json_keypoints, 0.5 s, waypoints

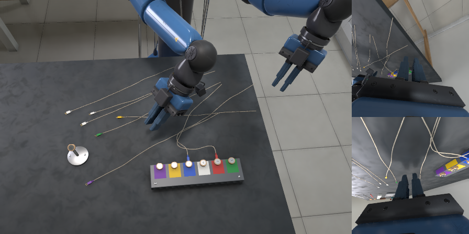R 589 -33 48, 43 -48 -77, 75 66 0, 14. L 476 306 114, 34 -26 -91, 59 81 -1, 14. Camera 916 14 691, -48 2 -88, -5 100 5
{"right": {"points": [537.6, 24.7, 140.0, 576.1, -44.3, 48.1, 601.4, -21.9, 48.1]}, "left": {"points": [435.4, 336.6, 223.0, 486.3, 319.6, 114.3, 466.0, 292.1, 114.5]}}

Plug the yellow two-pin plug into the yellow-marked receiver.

{"right": {"points": [541.7, -53.5, 131.8, 536.5, -131.9, 39.6, 569.9, -126.8, 39.6]}, "left": {"points": [435.2, 336.5, 223.0, 486.1, 319.5, 114.3, 465.8, 292.0, 114.4]}}
